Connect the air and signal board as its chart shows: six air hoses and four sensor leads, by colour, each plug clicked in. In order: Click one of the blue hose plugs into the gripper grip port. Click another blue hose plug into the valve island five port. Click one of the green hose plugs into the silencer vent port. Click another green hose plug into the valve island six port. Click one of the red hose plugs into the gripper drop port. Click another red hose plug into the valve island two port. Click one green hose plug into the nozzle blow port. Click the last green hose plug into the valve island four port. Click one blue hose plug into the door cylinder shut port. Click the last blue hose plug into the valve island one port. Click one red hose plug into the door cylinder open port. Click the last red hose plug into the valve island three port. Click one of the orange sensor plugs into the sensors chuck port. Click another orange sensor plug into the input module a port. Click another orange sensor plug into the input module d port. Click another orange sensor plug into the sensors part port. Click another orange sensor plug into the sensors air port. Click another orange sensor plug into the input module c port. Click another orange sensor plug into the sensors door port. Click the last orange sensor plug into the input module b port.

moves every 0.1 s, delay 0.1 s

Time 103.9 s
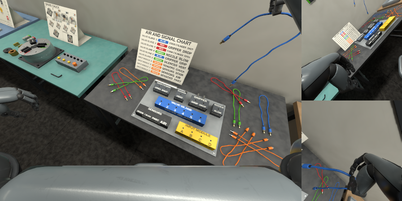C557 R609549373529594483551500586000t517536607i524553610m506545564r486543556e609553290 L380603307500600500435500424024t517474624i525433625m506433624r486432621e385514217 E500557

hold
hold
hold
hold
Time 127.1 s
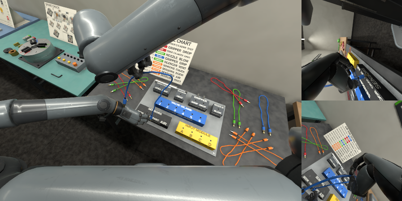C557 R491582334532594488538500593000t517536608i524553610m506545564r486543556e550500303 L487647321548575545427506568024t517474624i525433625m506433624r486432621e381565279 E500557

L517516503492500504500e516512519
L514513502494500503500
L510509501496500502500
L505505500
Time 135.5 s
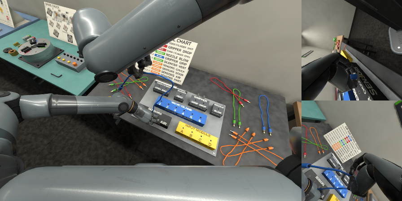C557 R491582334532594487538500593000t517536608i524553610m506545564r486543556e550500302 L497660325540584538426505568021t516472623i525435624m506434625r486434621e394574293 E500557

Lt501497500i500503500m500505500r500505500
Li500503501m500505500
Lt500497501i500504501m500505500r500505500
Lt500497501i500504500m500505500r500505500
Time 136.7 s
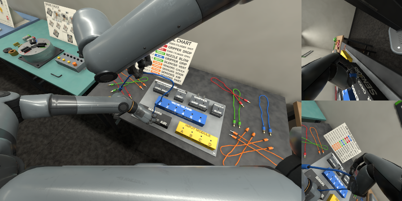C557 R491582334532594487538500593000t517536608i524553610m506545564r486543556e550500302 L497660325540584538426505567005t516463622i525440625m506442625r487448621e394574293 E500557

hold
hold
hold
hold
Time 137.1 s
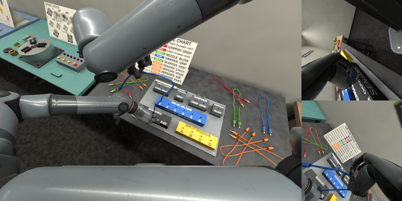C557 R491582334532594487538500593000t517536608i524553610m506545564r486543556e550500302 L497660325540584538426505567005t516463622i525440625m506442625r487448621e394574293 E500557

hold
hold
hold
hold
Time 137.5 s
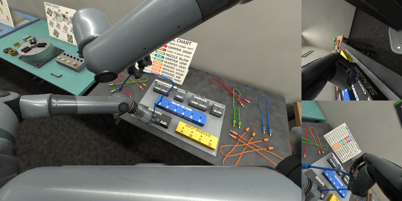C557 R491582334532594487538500593000t517536608i524553610m506545564r486543556e550500302 L497660325540584538426505568005t516463622i525440625m506442625r487448621e394574293 E500557

hold
hold
Lt502490498i499513495m500512493r499493500
Lt504481494m500514492
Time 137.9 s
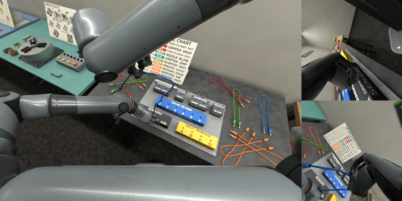C557 R491582334532594487538500593000t517536608i524553610m506545564r486543556e550500302 L497660325540584538426505568005t516463622i525440625m506442625r487448621e394574293 E500557

Lr499493499
Lm500511494r499492500
Lt503479493r499491500
Lr499490501
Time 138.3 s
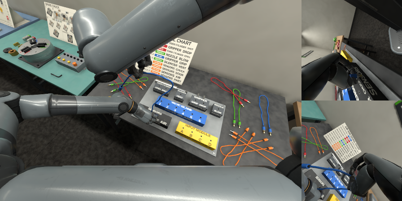C557 R491582334532594487538500593000t517536608i524553610m506545564r486543556e550500302 L497659325540584538426505568006t516466624i525441624m506445623r486438620e394574293 E500557

Lt503480494i499512495r499489501
Lr499489500
hold
hold
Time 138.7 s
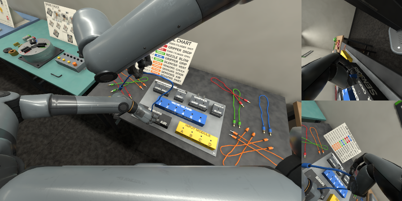C557 R491582334532594487538500593000t517536608i524553610m506545564r486543556e550500302 L497659325540584538426504568006t516467624i524442624m506445623r485425621e394574293 E500557

hold
hold
hold
R504498501 L501491500
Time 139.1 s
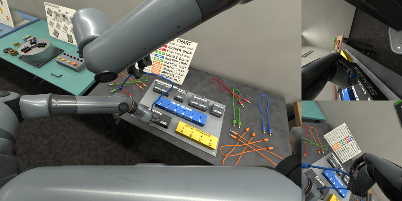C557 R491582334532594487538500593000t517536608i524553610m506545564r486543556e550500302 L497659325540584538426504568006t516467624i524442624m506446623r485422621e394574293 E500557

R509497503 L503483500e498489503
R517498507 L511484503501498499500e502491506
R527499512 L520488507501496498500e509497510
R539500518 L531492512502494498500e516505513
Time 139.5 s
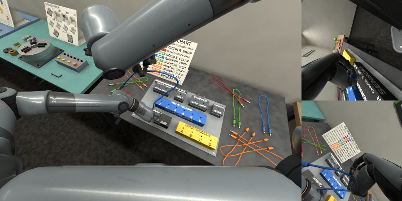C557 R497581336532594488537500593000t517536608i524553610m506545564r486543556e554499302 L500654327540583539425505566006t515467625i524442624m506446623r485422621e394571294 E500557

R548501522 L541495516503492498500
R553502524 L546497518503491498500
R554502524 L547498518503490497500
R553502524e539505486 L547498519503490497500
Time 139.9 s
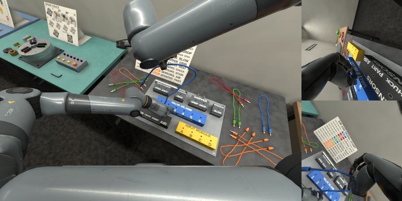C557 R517582345531594487538500593000t517536608i524553610m506545564r486543556e570500299 L517652334537580547418504557006t515467625i524443624m506446623r485422621e403578299 E500557

R553501524e536505484 L546498519504490498500
R553501524e535508485 L546498519504490498500
R554502524e533510485 L547498519504490497500
R554502524e529510484 L547498520504490498500
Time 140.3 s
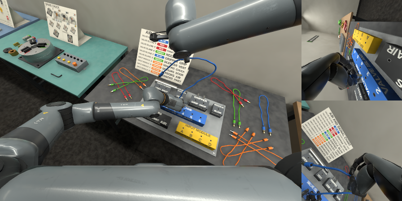C557 R541583356531594487538500593000t517536608i524553610m506545564r486543556e587503293 L538651343532577555411505545006t515467625i524443624m506446623r485422621e420595297 E500557

R553502524e525511485 L547499519504490498500
R552502524e522511486 L546500518504491498500
R550502523e519510488 L543501518504491498500
R543503520e514509492 L537504515504491499500
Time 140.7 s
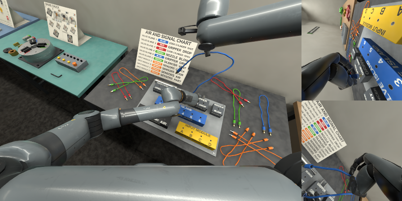C557 R564584366531594487538500593000t517536608i524553610m506545564r486543556e598508286 L558651351526573563406505532006t515467624i524443624m506446623r485422621e442604293 E500557

R535505516e510507495 L529508511503493499500e541502488
R521509510 L517512506502495499500e526498495
R508511505 L508514503502497500500e514498498
R501510501 L502512501e507499499
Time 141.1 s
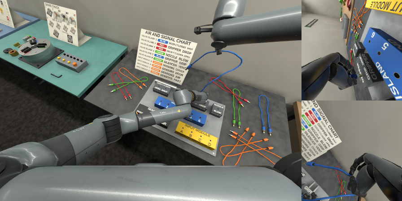C557 R577587372531594487538500593000t517536608i524553610m506545564r486543556e602511284 L569655356520571568403505523006t515467624i524443624m506446623r485422621e459604289 E500557

R499507500 L499508500e502499500
hold
R500501499 L500501500
hold
